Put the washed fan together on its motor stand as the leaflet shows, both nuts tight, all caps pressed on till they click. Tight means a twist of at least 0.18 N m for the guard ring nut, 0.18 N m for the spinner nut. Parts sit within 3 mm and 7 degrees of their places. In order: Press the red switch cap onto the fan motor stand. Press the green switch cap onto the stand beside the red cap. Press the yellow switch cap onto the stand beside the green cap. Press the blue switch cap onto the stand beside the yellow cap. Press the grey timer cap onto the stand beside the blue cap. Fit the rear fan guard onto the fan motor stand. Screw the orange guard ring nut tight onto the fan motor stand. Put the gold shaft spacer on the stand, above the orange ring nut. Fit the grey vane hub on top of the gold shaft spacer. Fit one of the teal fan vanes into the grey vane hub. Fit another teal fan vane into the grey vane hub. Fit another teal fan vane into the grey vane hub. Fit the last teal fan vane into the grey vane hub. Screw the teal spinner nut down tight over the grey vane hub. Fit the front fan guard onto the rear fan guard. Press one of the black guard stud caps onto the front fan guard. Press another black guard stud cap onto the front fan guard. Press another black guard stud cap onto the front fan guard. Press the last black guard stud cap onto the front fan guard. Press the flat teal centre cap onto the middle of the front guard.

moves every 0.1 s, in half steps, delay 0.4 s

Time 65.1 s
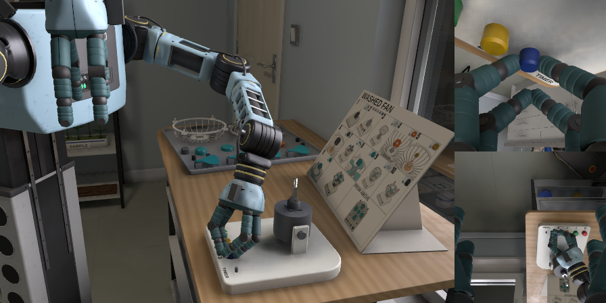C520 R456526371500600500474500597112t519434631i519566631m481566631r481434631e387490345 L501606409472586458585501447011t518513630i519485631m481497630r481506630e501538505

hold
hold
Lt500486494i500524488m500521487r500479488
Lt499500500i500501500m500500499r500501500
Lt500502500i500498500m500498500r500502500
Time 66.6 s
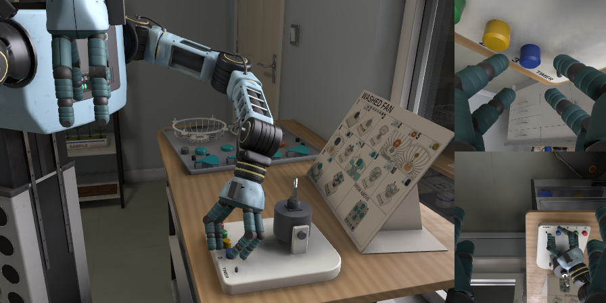C520 R456526371500600500474500597112t519434631i519566631m481566631r481434631e387490345 L501605409472586458585501447038t519528631i519473631m481476631r481524631e501538505

L495442554500510500500
L488450595500520500500
L485460635500528500500
L482472665500534500500e500476637
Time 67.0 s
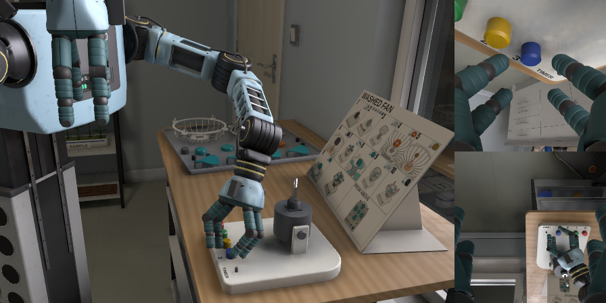C520 R456526371500600500474500597112t519434631i519566631m481566631r481434631e387490345 L501603409472586458585501447037t519526631i519474631m481474631r481526631e502537506

L480480681500538500500
L479486687502540502500
L477490691502542502500
L475492690502542502500
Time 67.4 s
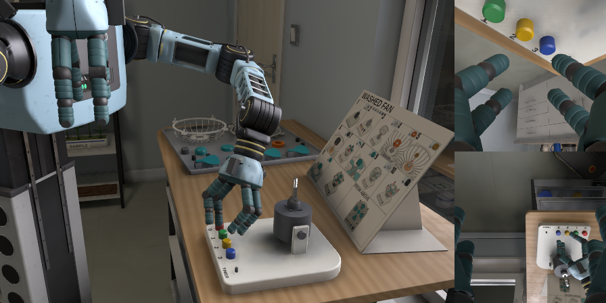C520 R456526371500600501474499597112t519434631i519566631m481566631r481434631e387490345 L500595420470586459581500441037t519526631i519474631m481474631r481526631e504533517

L473496690502542502500
L469498690502542502500
L463502689502542502500
L459504689502542502500
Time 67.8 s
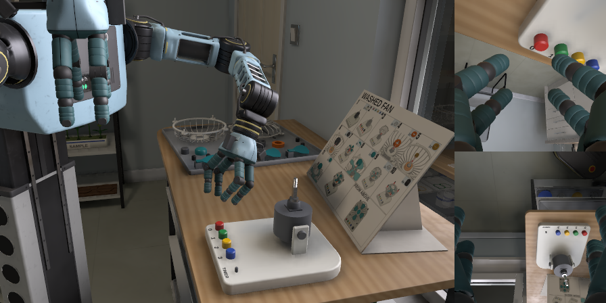C520 R456526371500600501474499597112t519434631i519566631m481566631r481434631e387491345 L497593447463586466568500427037t519526631i519474631m481474631r481526631e501529539

L453506686502542502500
L449510686502542502500
L444514683502542500500
L438516683502542500500
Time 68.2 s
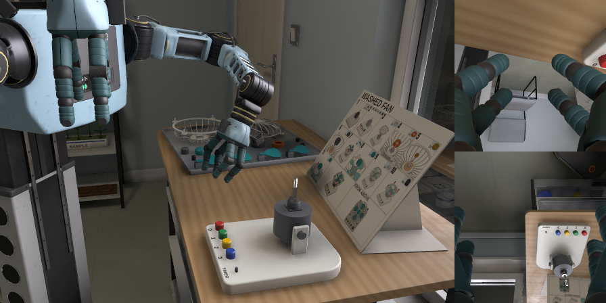C520 R456526371500600501474499597112t519434631i519566631m481566631r481434631e387491345 L493592476457587474551499414037t519526631i519474631m481474631r481526631e491527560

L432518680502540500500
L428520678502540502500
L426522678504540502500e375464540
L424524675504540502500e372464529
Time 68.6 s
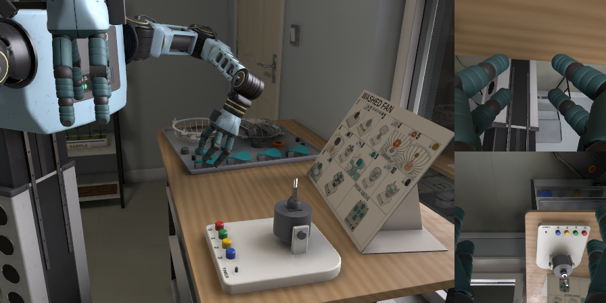C520 R456526371500600501474499597112t519434631i519566631m481566631r481434631e387491345 L486593504453587483532499405037t519526631i519474631m481474631r481526631e475523576

L424524675502540500500
L425526669502540500500
L430524660502538500500
L440526637502532500500
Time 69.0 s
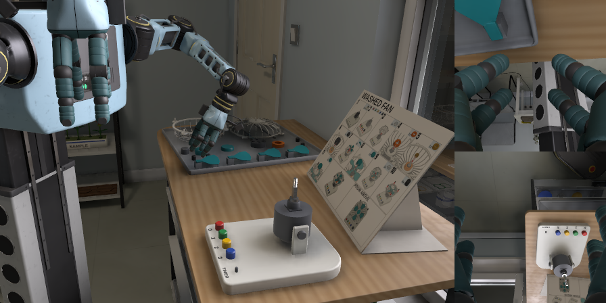C520 R456526371500600500474500597112t519434631i519566631m481566631r481434631e387490345 L477597531451587493512499401037t519526631i519474631m481474631r481526631e455517584

L453528604502524502500
L469526567502516502500
L482518538
L492510517502506500500
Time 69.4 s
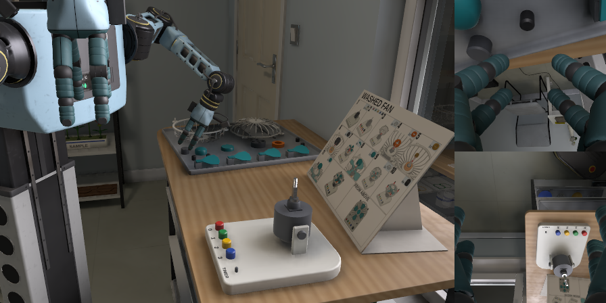C520 R456526371500600500474500597112t519434631i519566631m481566631r481434631e387490345 L466601556451587503493499400037t519526631i519474631m481474631r481526631e438511587

hold
hold
hold
hold
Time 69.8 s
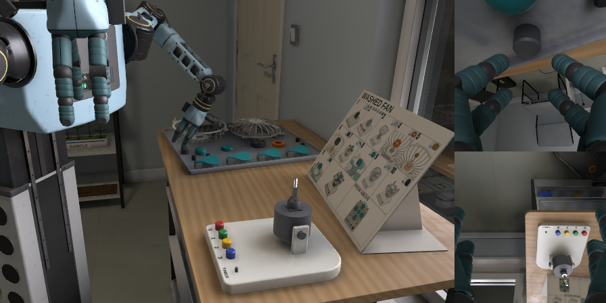C520 R456526371500600500474500597112t519434631i519566631m481566631r481434631e387490345 L461604569451587508482499402037t519526631i519474631m481474631r481526631e433508586

hold
hold
L498500498
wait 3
L498518498
L498534496
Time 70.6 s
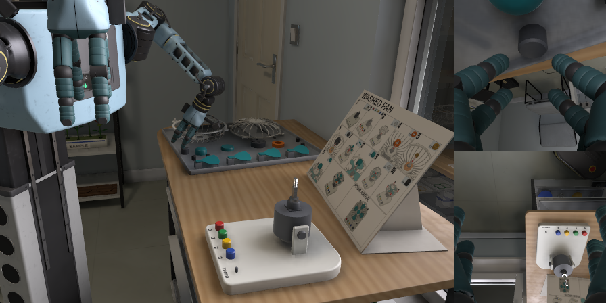C520 R456526371500600500474500597112t519434631i519566631m481566631r481434631e387490345 L460605570451587509481500402037t519526631i519474631m481474631r481526631e433508586

L498534496e522518502
hold
L500510500
hold
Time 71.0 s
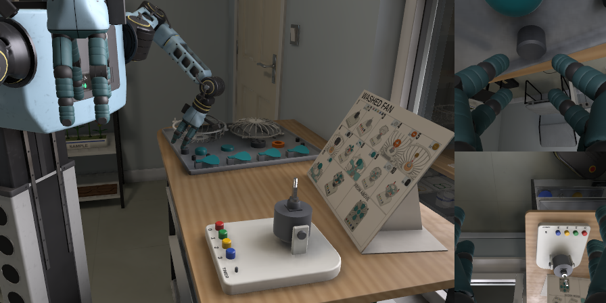C520 R456526371500600500474500597112t519434631i519566631m481566631r481434631e387490345 L460606570451587509481500402037t519526631i519474631m481474631r481526631e434508586

hold
hold
Lt500495500i500505500m500505500r500495500
hold
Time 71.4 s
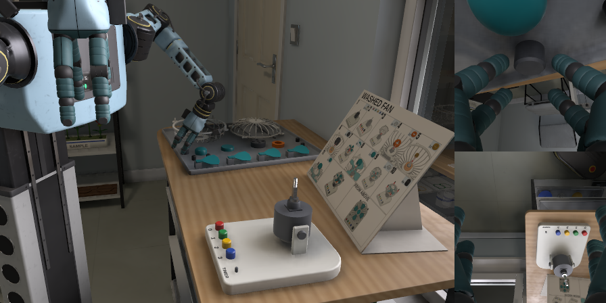C520 R456526371500600500474500597112t519434631i519566631m481566631r481434631e387490345 L460610570451586509481500402037t519526631i519474631m481474631r481526631e436510587

Lt500495500i500505500
Lt500495500i500505500m500505500r500495500
Lt500495500i500505500m500504500r500495500
Lt500497500i500505500m500504500
Lt499500500i500500499m500504500r500495500
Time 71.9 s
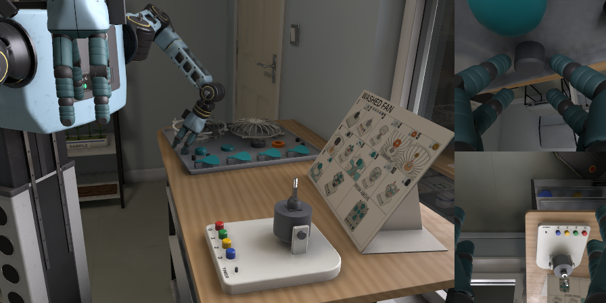C520 R456526371500600500474500597112t519434631i519566631m481566631r481434631e387490345 L460610570451587509481500402030t519523631i519477631m481477631r481523631e436510587

Li500500499m500504500r500495500
Lt500500499m500504500
Lm500504500r500495500
Lm500504500r500495500
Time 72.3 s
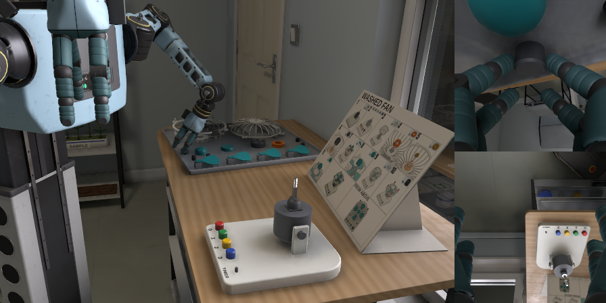C520 R456526371500600500474500597112t519434631i519566631m481566631r481434631e387490345 L460610570451587509481500402024t519520632i519479632m481482631r481518631e436510587

Li500500501m500504500r500495500
Lm500504500r500495500
Lm500504500r500495500
Li500500499m500504500r500495500
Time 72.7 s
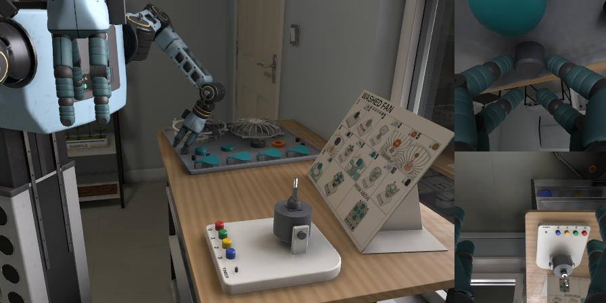C520 R456526371500600500474500597112t519434631i519566631m481566631r481434631e387490345 L460610570451587509481500402026t519520631i519479631m481486631r481513631e436510587

Lt500499500i500504499m500502499r500498499
Lt500495499i500511497m500507497r500493497
Lt500490497i500517495m500513494r500487493
Lt500489496i500518494m500515493r500486492
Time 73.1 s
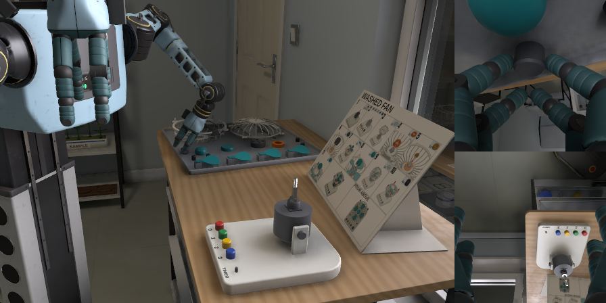C520 R456526371500600500474500597112t519434631i519566631m481566631r481434631e387490345 L460610570451587509481500402026t519520631i519478632m481490631r481507631e436510587

Lt500488496r500486492
hold
hold
L501482494500498500500
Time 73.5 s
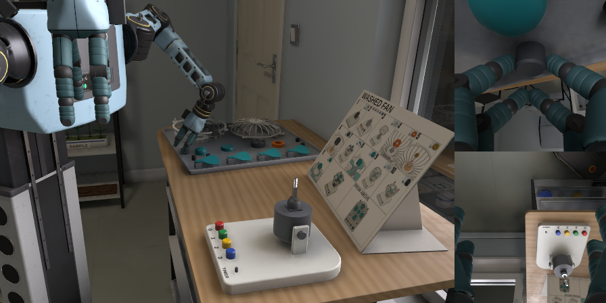C520 R456526371500600500474500597112t519434631i519566631m481566631r481434631e387490345 L460610570451587509481500402023t519520631i519481631m481493630r481505630e436510587

L504464482500496500500
L517454453500488500500
L530454423500480500500
L543458388500472500500
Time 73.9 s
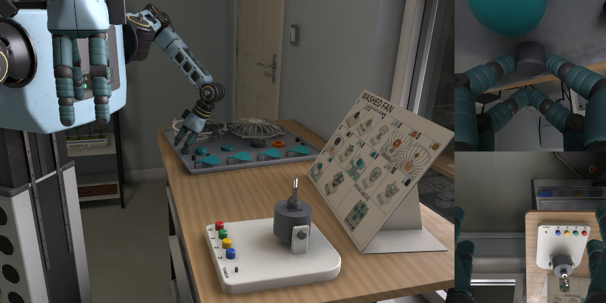C520 R456526371500600500474500597112t519434631i519566631m481566631r481434631e387490345 L460610570451587509481500402022t519519630i519481631m481493630r481504630e436510587

L552462362500466500500
L559464347500460500500
L562464339500458500500
L562466337498458500500
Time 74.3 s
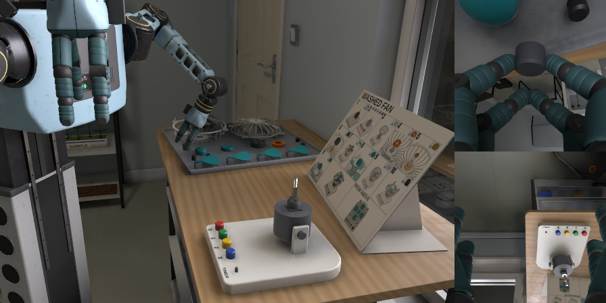C520 R456526371500600500474500597112t519434631i519566631m481566631r481434631e387490345 L463604562451587506487500401022t519519630i519481631m481493630r481504630e436510587

L563466335498458500500
L561468335498458500500
L561470333498456500500
L559472333498456500500
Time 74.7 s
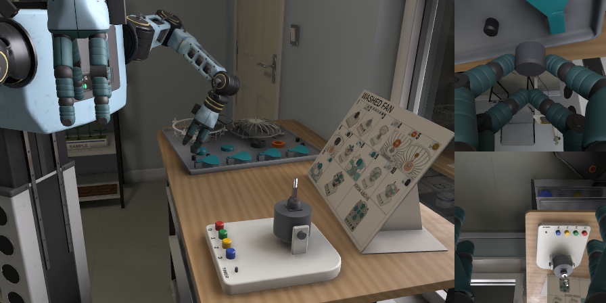C520 R456526371500600500474500597112t519434631i519566631m481566631r481434631e387490345 L472598540450587497507501400022t519519630i519481631m481493630r481504630e447514586

L555474331498456500500e613526435
L551476328498456500500e612518423
L548480326498456500500
L544482325498456500500
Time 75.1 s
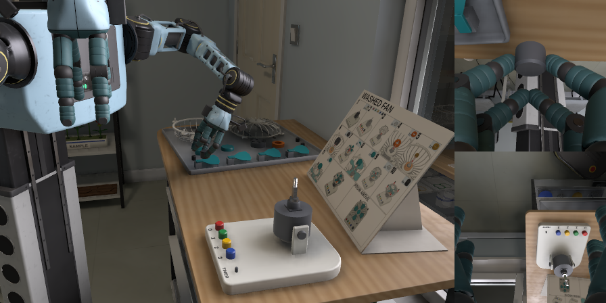C520 R456526371500600500474500597112t519434631i519566631m481566631r481434631e387490345 L482594515452587487528501404022t519519630i519481631m481493630r481504630e464520581

L540486325498456500500
L534490324496456498500
L530492324496456498500
L526496322496454498500
